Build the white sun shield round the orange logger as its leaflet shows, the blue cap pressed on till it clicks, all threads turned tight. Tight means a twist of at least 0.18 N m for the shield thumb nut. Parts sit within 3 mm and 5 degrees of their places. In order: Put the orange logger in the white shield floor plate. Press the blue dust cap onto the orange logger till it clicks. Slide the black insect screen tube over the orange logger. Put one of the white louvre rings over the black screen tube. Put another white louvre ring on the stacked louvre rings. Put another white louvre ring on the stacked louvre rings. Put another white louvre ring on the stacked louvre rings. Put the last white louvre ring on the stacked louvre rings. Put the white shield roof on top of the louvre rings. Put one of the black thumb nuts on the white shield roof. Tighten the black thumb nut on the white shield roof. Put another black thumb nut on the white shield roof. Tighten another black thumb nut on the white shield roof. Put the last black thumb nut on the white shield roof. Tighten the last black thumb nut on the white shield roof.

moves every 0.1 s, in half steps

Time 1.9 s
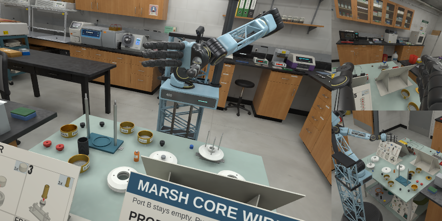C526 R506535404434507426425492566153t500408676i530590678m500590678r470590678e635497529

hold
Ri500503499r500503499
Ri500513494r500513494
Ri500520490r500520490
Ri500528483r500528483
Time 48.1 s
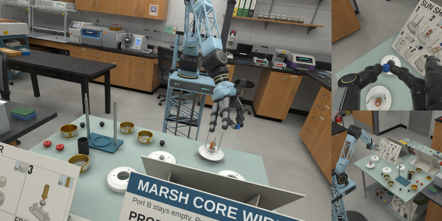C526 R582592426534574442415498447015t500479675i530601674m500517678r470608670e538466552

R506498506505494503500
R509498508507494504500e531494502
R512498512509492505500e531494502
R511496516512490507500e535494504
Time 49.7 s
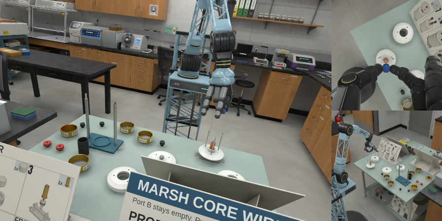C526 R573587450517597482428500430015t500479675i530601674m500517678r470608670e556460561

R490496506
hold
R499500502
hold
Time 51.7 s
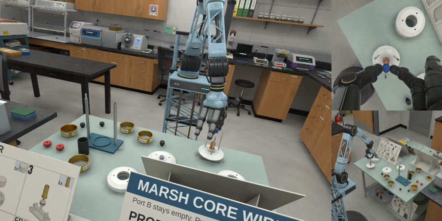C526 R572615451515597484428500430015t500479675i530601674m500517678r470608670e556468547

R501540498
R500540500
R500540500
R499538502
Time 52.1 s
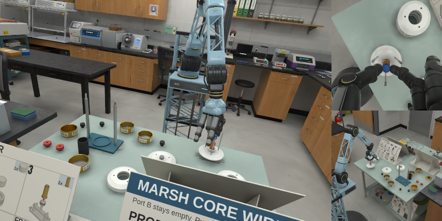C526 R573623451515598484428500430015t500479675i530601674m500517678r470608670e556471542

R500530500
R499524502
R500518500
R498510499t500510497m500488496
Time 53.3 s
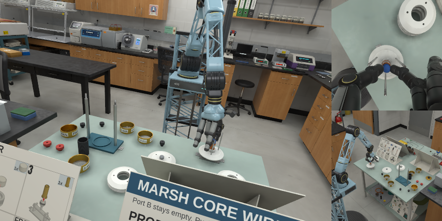C526 R573629451515597484428500430013t500481674i530605672m500517678r470605672e555474538

R499508502
R500510500
R500512500
R500512500
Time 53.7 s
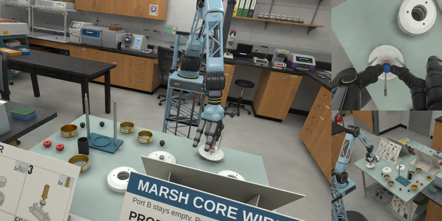C526 R573629451515597484428500430013t500481674i530604673m500517678r470608670e555474538

R500514500
hold
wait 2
R500506500t500510496i500502499m500483493
R500502500500502500500t500501500i500501500m500499500
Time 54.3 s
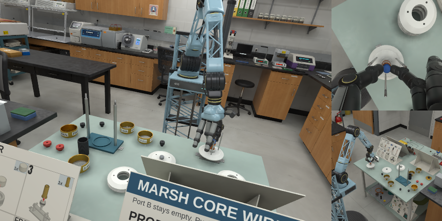C526 R573629451515597484428500430013t500481674i530604673m500517678r470608670e555474538

R500502500t500499500m500500501
Rm500500499
R498502499t500499500i500499501m500500499
Rt500499500i500501499m500500499r500501499
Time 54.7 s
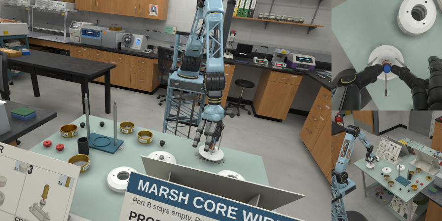C526 R573630451515597483428500431017t500479675i530604673m500519678r470608670e555474538

Rt500495500i500503498m500505500r500503498
Rt500491500i500512492m500508500r500510493
Rt500491501i500514490r500510492
Rt500495501i500514489m500504500r500510491
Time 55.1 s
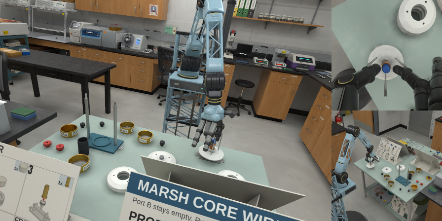C526 R572630451515597483428500431031t500472675i530614666m500526678r470615665e555474538

R500486500t500499501i500509492r500509492
R500462500i500509492r500508493
R500434500500498500500t500501500i500509492r500507494
R499414502502496501500i500509492r500507494
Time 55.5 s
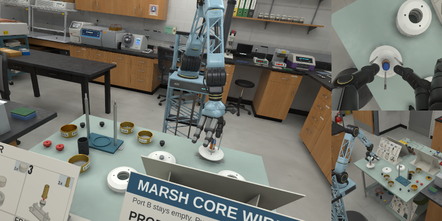C526 R572623451515597483428499431033t500471676i530620662m500527678r470618663e556471542

R482412492502490501500t500496500i500505496m500504500
R451422476501482503500t500493500i500504496m500507500
R420448462502476504500t500490500i500501499m500510500
R402476454503476502500t500489500i500501499m500511500
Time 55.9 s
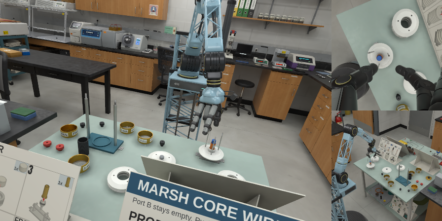C526 R564607447515598485436498423045t500465676i530624657m500533678r470624658e552467548

R396500453503476502500
R391512452501476503500m500504500
R391514452501476503500
R394512452501476503500
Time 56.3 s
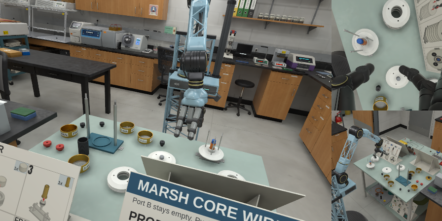C526 R542608437516598490450499413059t500458676i530625657m500540678r470624658e541474539

R395512450501476503500
R394514452499476502500
R393514453499476502500
R393514453499476502500
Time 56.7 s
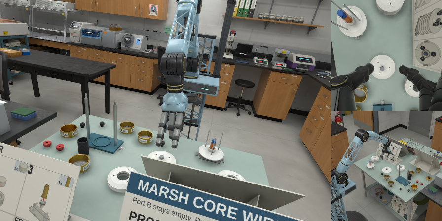C526 R521611427516598493466499406060t500457676i530625657m500540678r470624658e529484530

R396512453501476503500
R397512451501476503500
R392512455500476500500
R391514461500476500500
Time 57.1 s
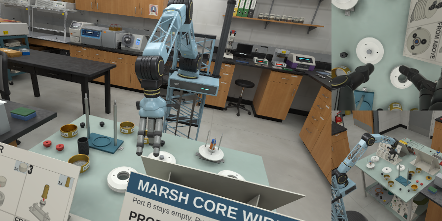C526 R500613418516599497483500401060t500457676i530625657m500540678r470624658e517498522

R388516478499476502500
R388516497499476502500
R388516518500476500500
R388516532500476500500
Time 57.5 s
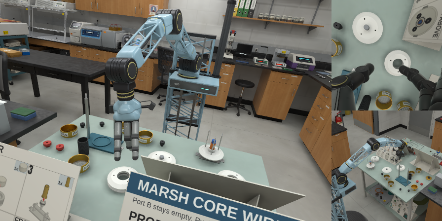C526 R477616416517599500501500400060t500457676i530625657m500540678r470624658e504510518

R393518539500476500500
R396516543500476500500
R393518544500476500500
R393518544500476500500
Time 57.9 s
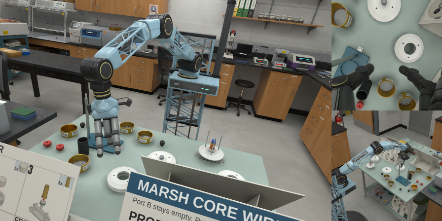C526 R455620424517599503518500402060t500457676i530625657m500540678r470624658e493517521

R395518545500476500500
R397516546501478498500
R403516543501478498500
R412514536502480501500
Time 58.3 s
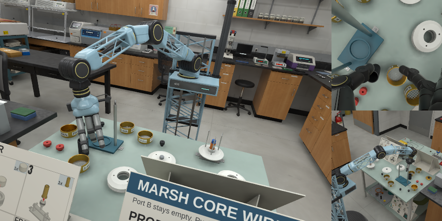C526 R434623433518598506534499406060t500457676i530625657m500540678r470624658e482526524

R430512528502484501500
R448510521500488500500
R465506516500492500500
hold
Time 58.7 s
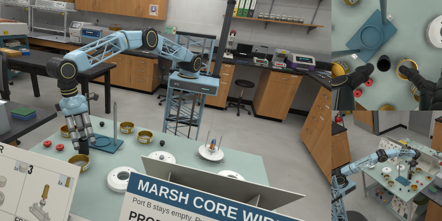C526 R422625438517598508543499410060t500457676i530625657m500540678r470624658e476534525

hold
hold
hold
R497512501
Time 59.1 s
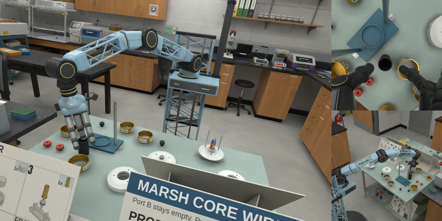C526 R422625438517598508543500410060t500457676i530625657m500540678r470624658e476534525

R497526501
R496538502
R497540501500502500500
R499536502
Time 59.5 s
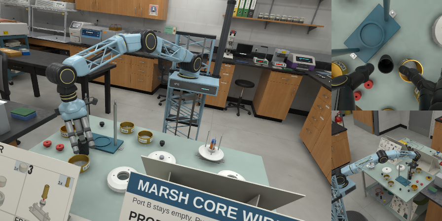C526 R421631439517598508543500410060t500457676i530625657m500540678r470624658e475537524

R500532500
R500526500
R500522500
hold
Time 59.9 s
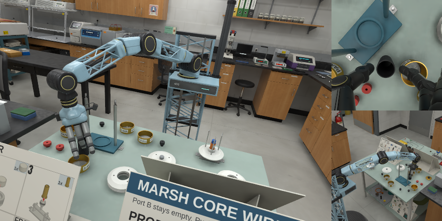C526 R421637439517598508543500410060t500457676i530625657m500540678r470624658e475540524

hold
hold
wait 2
Rt500504500m500497500
Rt500505500m500495500
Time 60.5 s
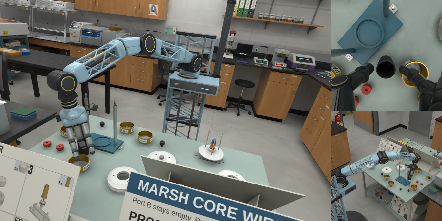C526 R421638439517598508543500410059t500458676i530625657m500540678r470624658e475540524

Rt500505500
Rt500505500m500495500
Rt500505500m500495500
Rt500505500m500495500
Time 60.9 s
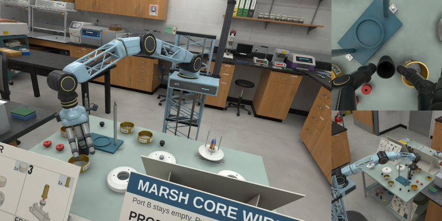C526 R421638439517598508543500410047t500464676i530625657m500534678r470624658e475540524

Rt500505500m500495500
Rt500505500m500495500
Rt500502500m500498500
Rt500505499i500496503m500492498r500499501
Rt500508497i500493506m500486496r500494505
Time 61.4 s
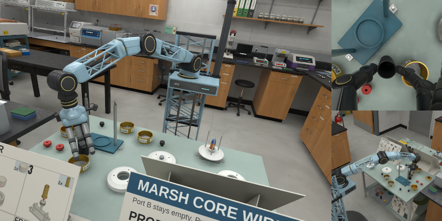C526 R421638439517598508543500410041t500467676i530622659m500531678r470623658e475539524

Rt500509497i500493506m500485495r500491508
Rt500511497i500492506m500484496r500491507
Ri500492506r500492506
Ri500492506m500485496r500494504
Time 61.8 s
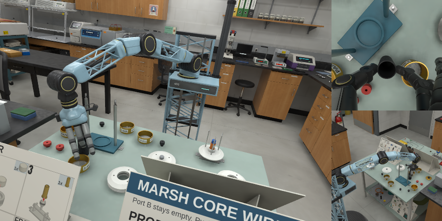C526 R421638439517598508543500410039t500468676i530613666m500530678r470610669e475540524

Ri500492505r500498502
Ri500492505
R500496500i500492505r500501499
R500476500i500492505r500499500
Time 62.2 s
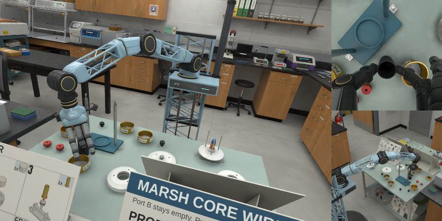C526 R421637439517598508543500410039t500468676i530604672m500530678r470608670e475539524

R503452499500502500500r500497502
R515428495502508501500r500495503
R530420488501516503500
R558426476501520503500
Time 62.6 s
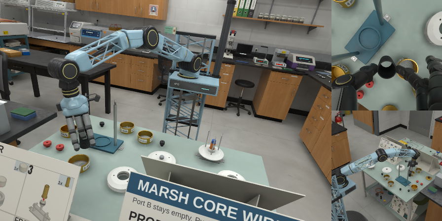C526 R425623437516598507536501407039t500468676i530599675m500530678r470603673e477532525

R582438467499522502500
R596456459500522500500
R600468456500524500500
R602476456501524503500
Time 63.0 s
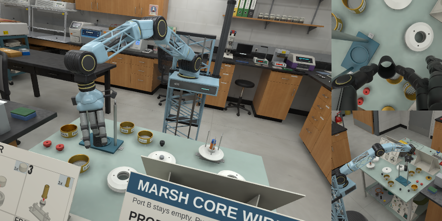C526 R444615429516599504520501402039t500468676i530599675m500530678r470602673e487519524

R605476455499524502500
R604474457499522502500
R601474457500522500500
R601476457500522500500
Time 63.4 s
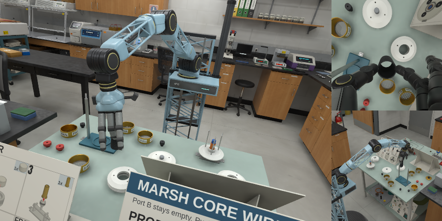C526 R465610420515599502504501400039t500468676i530599675m500530678r470602673e499511521

R603476458498524499500
R606476469498524499500
R610474483498522499500
R610476502500522500500
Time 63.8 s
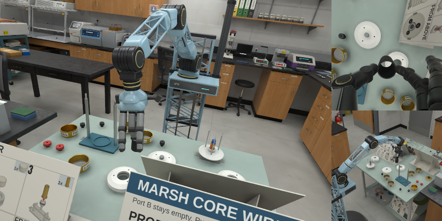C526 R487605415515599498487500401039t500468676i530599675m500530678r470602673e510503520

R609478520500524500500
R604480536500524500500
R605480543498522499500
R605480546498522499500
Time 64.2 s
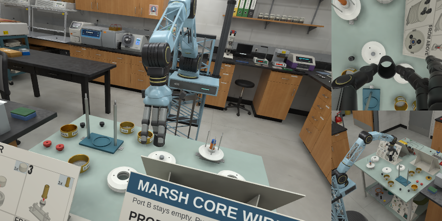C526 R508602422514599495471499404039t500468676i530599675m500530678r470602673e523489527

R603480546500522500500
R603480546501524498500
R603482546501524498500
R603482546499522497500
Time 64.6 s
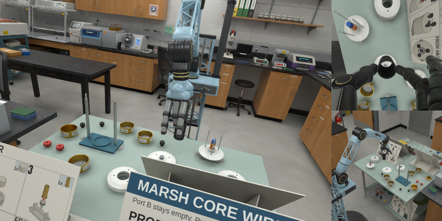C526 R529598431514599492455499411039t500468676i530599675m500530678r470602673e535477537

R605482546499522497500
R603480546501522498500
R603482546501522498500
R603482546499522497500
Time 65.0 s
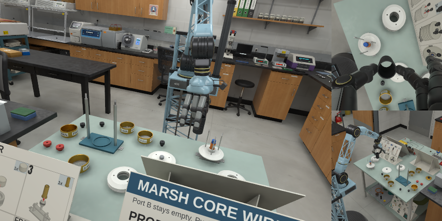C526 R550594441513599489441499419039t500468676i530599675m500530678r470602673e546468547

R603484546499524497500
R599496544499524497500
R592514540501520498500
R564542529501514498500
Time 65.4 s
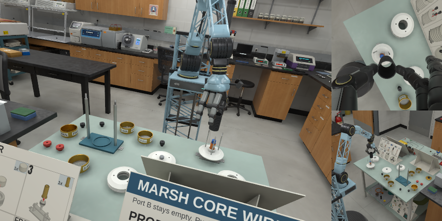C526 R570595450512598487429500429039t500468676i530599675m500530678r470602673e555463555

R533560515
R510560506
R501548503
R499524502
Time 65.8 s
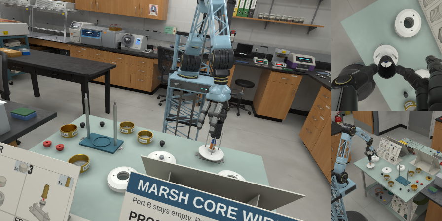C526 R572606451513598487428500431039t500468676i530599675m500530678r470602673e557465551

hold
hold
R500500500
hold
R500508500
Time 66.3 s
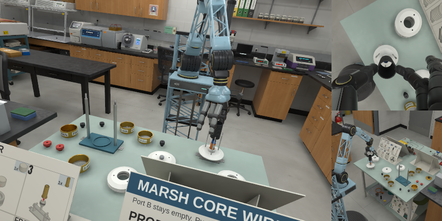C526 R572607451513598487428500430039t500468676i530599675m500530678r470602673e557466550

R501520503497502501500
R502536504
R502546504497500501500
R499550502
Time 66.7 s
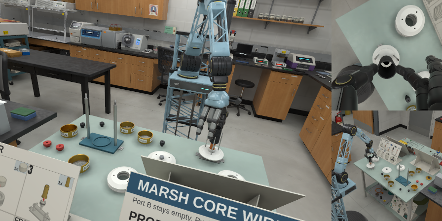C526 R573614451512598485428499431039t500468676i530599675m500530678r470602673e557468547

R499552502499500502500
R500548500
R502542501
R500534500
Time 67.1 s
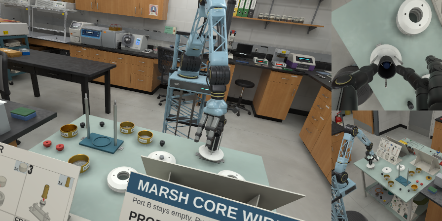C526 R573624451512598485428498431039t500468676i530599675m500530678r470602673e558471542

R497526501
R500516500
hold
hold
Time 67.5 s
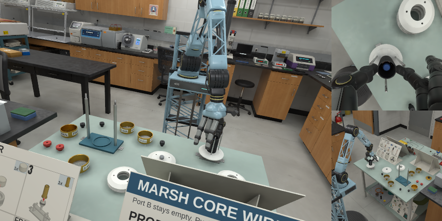C526 R573627451512598485428498431039t500468676i530599675m500530678r470602673e557473539

R500500500
hold
Rt500507499m500488497r500499500
Rt500502499m500496499
R500500500500502500500t500499500m500501500r500501500
hold
Rt500499500m500501500
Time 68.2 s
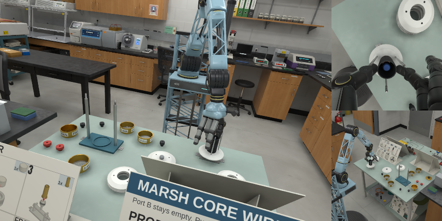C526 R573627451511598485427498432042t500466676i530599675m500532678r470604673e558473540

hold
Rt500497500m500503500r500500499
Rt500493500i500508495m500507500r500505496
Rt500493500i500514491r500512492
Rt500495500i500519487m500504500r500518488
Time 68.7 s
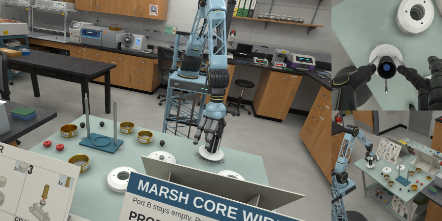C526 R573627451511598485427498432053t500461676i530605671m500537678r470608670e558473539

R500496500t500498500i500515489
R500478500i500512491
R500458500i500507494r500505496
R499440502i500504496r500505496
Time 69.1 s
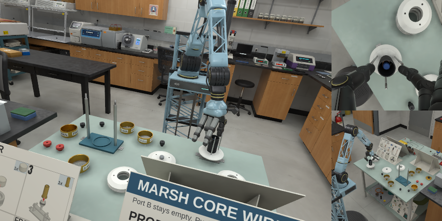C526 R573623451511598485427498432056t500459676i530623658m500538678r470619662e558471542

R500434500i500501499r500505496
R500438500r500503497
R500448500i500503497
R500470500i500504496
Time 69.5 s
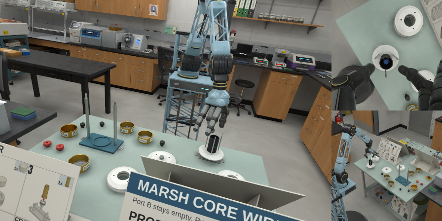C526 R573610451511598485427498432056t500460676i530622660m500538678r470624658e558466549

Ri500504496
hold
hold
Ri500503497
Rt500496502i500501499m500503501r500498502
